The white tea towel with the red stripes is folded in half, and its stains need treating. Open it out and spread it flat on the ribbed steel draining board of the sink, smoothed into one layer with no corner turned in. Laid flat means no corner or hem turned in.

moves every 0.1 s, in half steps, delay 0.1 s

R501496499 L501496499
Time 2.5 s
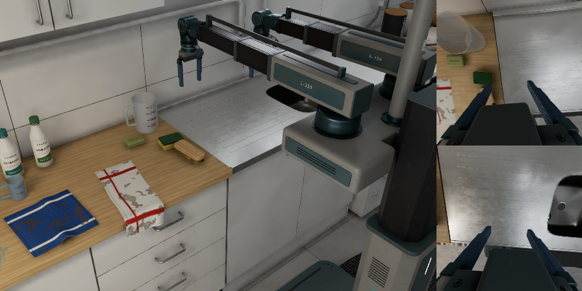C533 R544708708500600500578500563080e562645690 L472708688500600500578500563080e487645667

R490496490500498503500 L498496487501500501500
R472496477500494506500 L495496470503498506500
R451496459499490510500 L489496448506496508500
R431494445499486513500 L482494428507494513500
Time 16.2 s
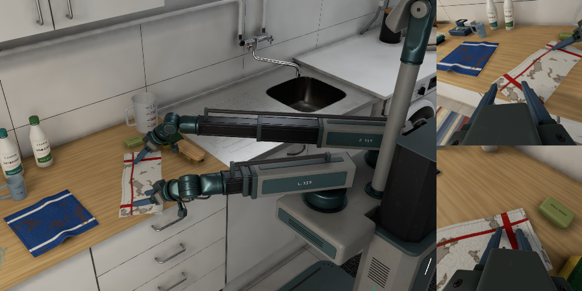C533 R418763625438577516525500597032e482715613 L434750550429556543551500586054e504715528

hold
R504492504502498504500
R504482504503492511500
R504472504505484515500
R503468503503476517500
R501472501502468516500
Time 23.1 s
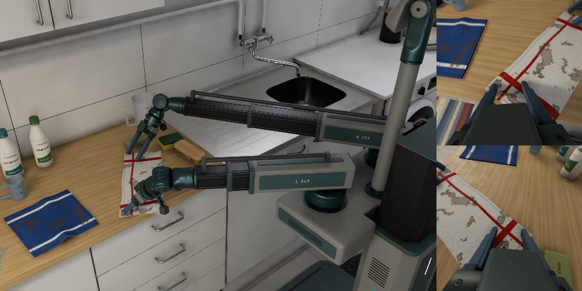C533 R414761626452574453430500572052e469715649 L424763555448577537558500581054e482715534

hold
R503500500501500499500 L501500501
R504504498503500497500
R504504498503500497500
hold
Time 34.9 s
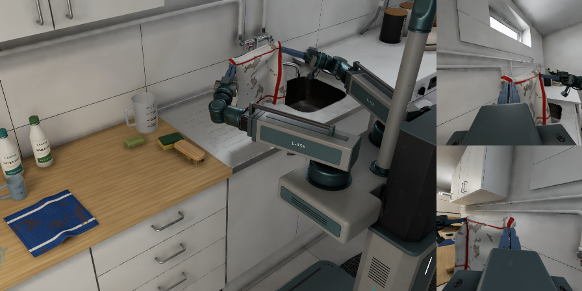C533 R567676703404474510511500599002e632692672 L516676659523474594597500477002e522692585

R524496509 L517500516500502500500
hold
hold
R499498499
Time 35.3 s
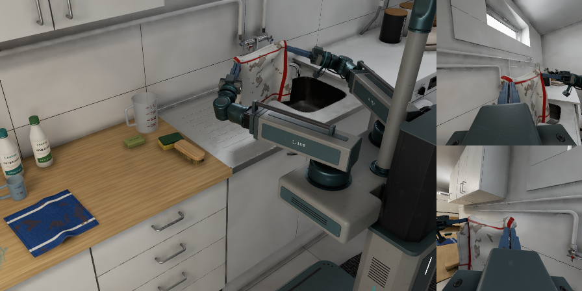C533 R571676705404474511512500599002e637692674 L519676663523474594597500476002e525692589

hold
R501498499500502500500
hold
hold
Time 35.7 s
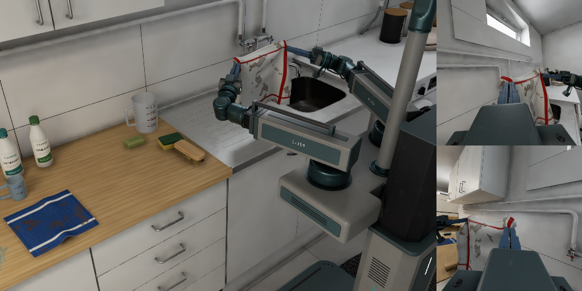C533 R571677705404474512512500599002e637692673 L519676663523474594597500476002e525692589

hold
hold
R500498497
hold
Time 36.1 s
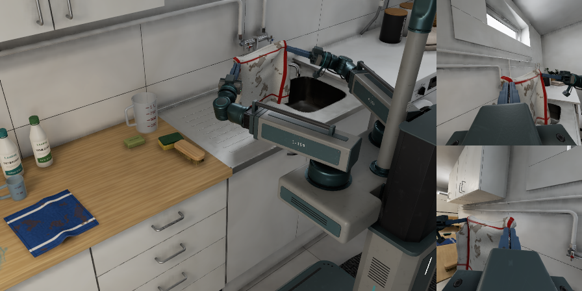C533 R571677705404474512512500599002e637692673 L519676663523474594597500476002e525692589

hold
R501498499500500500500
hold
hold
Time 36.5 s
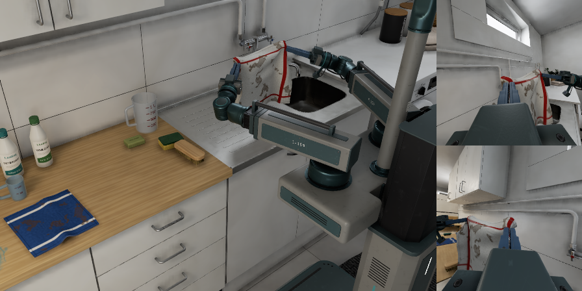C533 R571677705404475512512500599002e637692673 L519676663523474594597500476002e525692589

hold
hold
hold
hold
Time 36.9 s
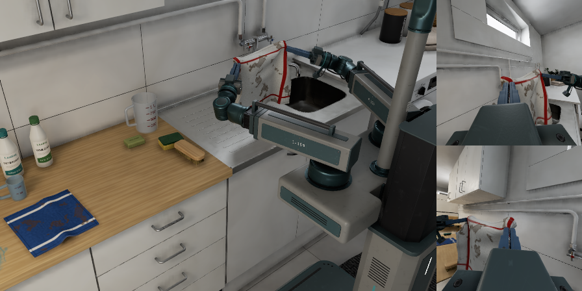C533 R571677705404475512512500599002e637692673 L519676663523474594597500476002e525692589

hold
hold
hold
hold
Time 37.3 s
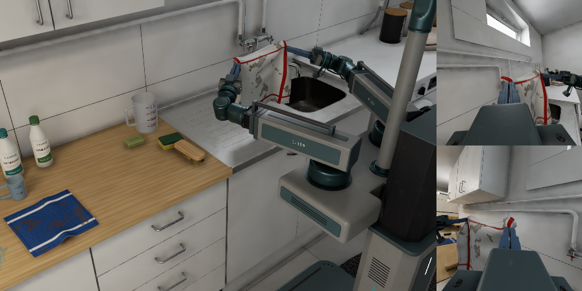C533 R571677705404475512512500599002e637692673 L519676663523474594597500476002e525692589

R501500499 L501500499
R501510499e500512500 L501510499e500512500
R501526499e500528500 L501526499e500528500
R501540499e500540500 L501542499e499540499
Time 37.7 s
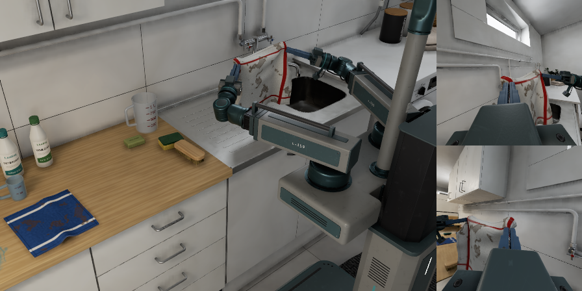C533 R571679705404475512512500599002e637693673 L519678663523474594597500476002e525693589

R500552497e500544500 L501552499e499544499
R500556497e501544499 L501556499e499544499
R501550499e501542501 L500550497e499542499
R501544499e501542501 L500546497e499542499
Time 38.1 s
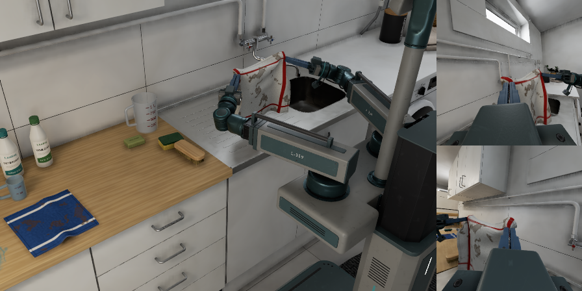C533 R571690705404476512512500599002e637703673 L519689663523476594597500476002e525703589

R501544499e500542500 L501544499e500542500
R501546499e500542500 L501546499e500542500
R501540499e499542501 L501542499e500542500
R501528499e499540501 L501530499e499540501
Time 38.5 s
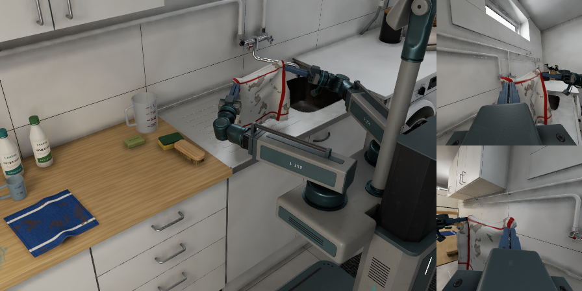C533 R571700705404476512512500599002e637713673 L519699663523476594597500476002e525713588

R500512500
L501500499
hold
hold
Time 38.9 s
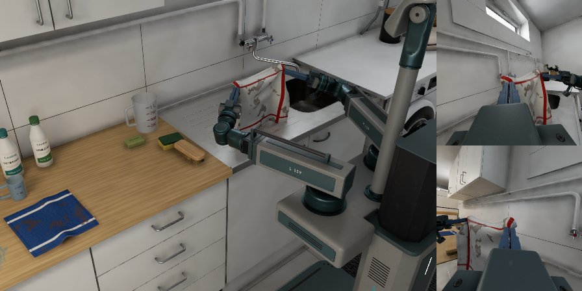C533 R571702705404474512512500599002e637718673 L519702663523474594597500476002e525718589

hold
hold
R497504503500500497500 L494506503497496500500
R490514510498502493500 L488514510493490502500
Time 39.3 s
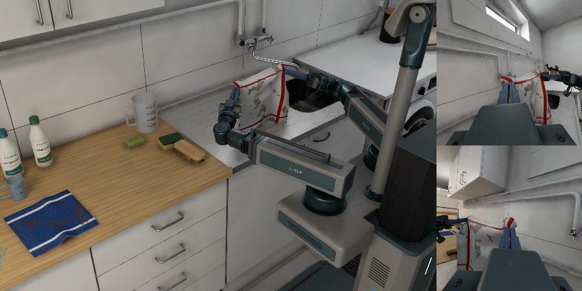C533 R571703705404475512512500599002e637718673 L519702663523475594597500476002e525718589

R481524520498502487500 L479522522489484503500
R475532529498502484500 L473532532484482502500
R467544541498502479500 L464546541479486502500
R462554546496502475500 L459554546475492504500
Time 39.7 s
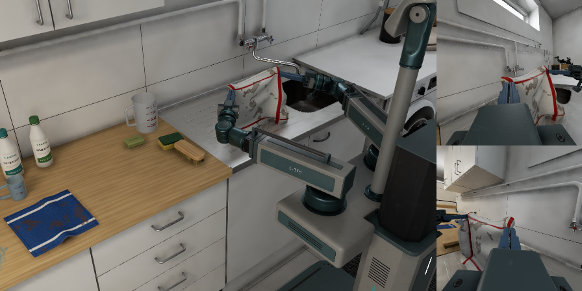C533 R566709711402485513513500599002e634718677 L514709669512485598599500487002e526718591

R459558549496500472500 L459558549472498504500
R460558551496500472500 L459560549472500504500
R460558551496500472500 L459560549472500504500
R462560549496500472500 L460560548472500504500
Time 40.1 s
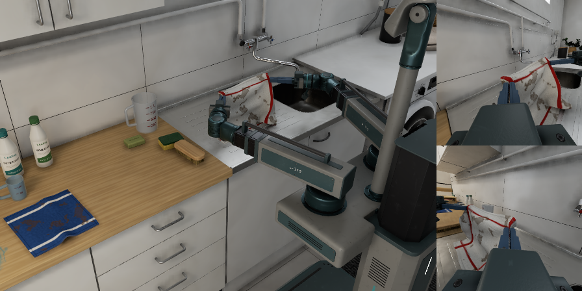C533 R557722722401505513513500599002e627718688 L504722680511505599599500489002e518718600

R462562546495502470500 L462560546470500502500
R462562546495502470500 L462562546470500502500
R465560546498500470500 L463562545469500504500
R463562548496500469500 L463562545469500504500
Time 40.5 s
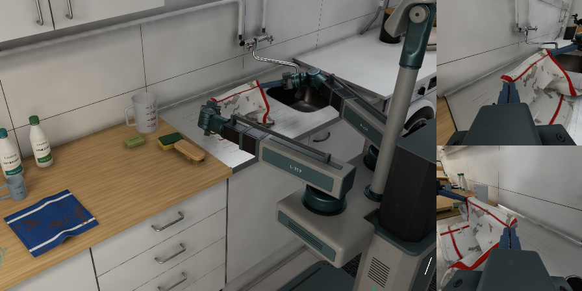C533 R548736733405527513513500599002e618718700 L495735691511527596599500489002e509718612

R465562546496502469500 L463560545469500504500
R466562545496502469500 L462562544469498504500
R467562543496500466500 L464562541466498504500
R466560545495500465500 L464560541465500505500
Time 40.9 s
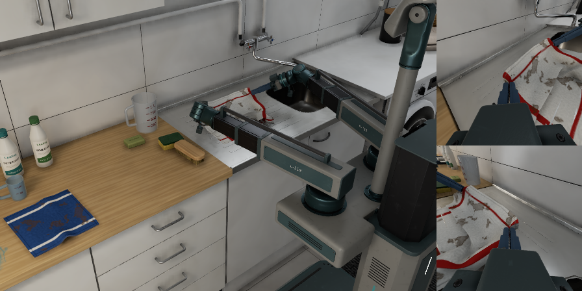C533 R539750743414549512513500599002e605718712 L487750702510549586599500489002e500718627

R469550545496502469500 L463550539469500504500
R470540540499502475500 L466540536475500504500
R477526533498502482500 L473526529483500503500
R484516526498500487500 L478516520489498503500
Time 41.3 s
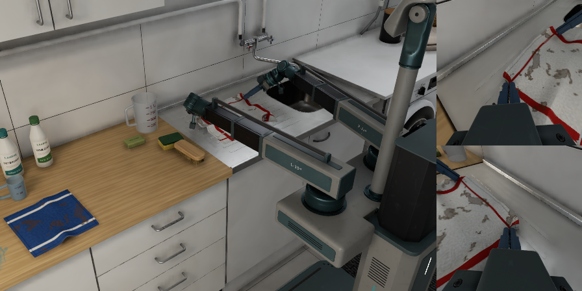C533 R531760753426567510513500599002e591718723 L480760711509567574599500488002e492718644

R495506514501500493500 L489506509493498502500
L496500499
hold
hold
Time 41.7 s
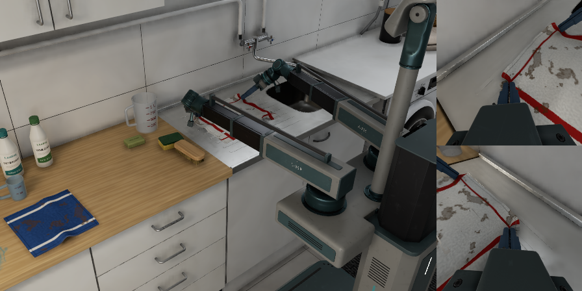C533 R529762755428569509513501599002e586718727 L478762714508570571599500489002e490718650

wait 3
R506500505501502499510 L494498497501500501510
R506500511501500499517 L490498496501500501517
R507502513 L487498496
R507502513503502497527 L487498496500500500527
